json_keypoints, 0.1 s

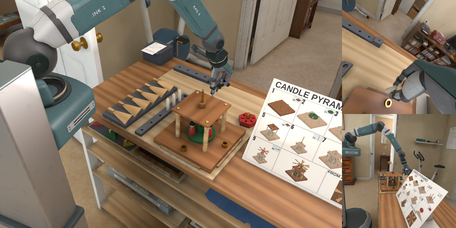R 588 -317 138, -21 14 -97, 81 -53 -26, 6, tips 13 25 126, 20 48 121, 6 44 74. Base. Camera -418 -545 843, 72 30 -63, 38 -92 -1
{"arm": {"points": [613.1, -334.6, 253.8, 577.2, -310.6, 141.1, 597.9, -324.1, 134.6], "thumb": [13.4, 25.2, 125.6], "index": [19.8, 47.8, 121.1], "middle": [6.4, 43.6, 74.2]}, "base": [0.0, 0.0, 0.000]}

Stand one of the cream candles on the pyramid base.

{"arm": {"points": [584.0, -361.2, 239.5, 552.1, -336.9, 126.0, 567.7, -348.4, 120.9], "thumb": [15.1, 33.4, 124.4], "index": [19.9, 42.2, 117.8], "middle": [6.6, 43.6, 73.4]}}
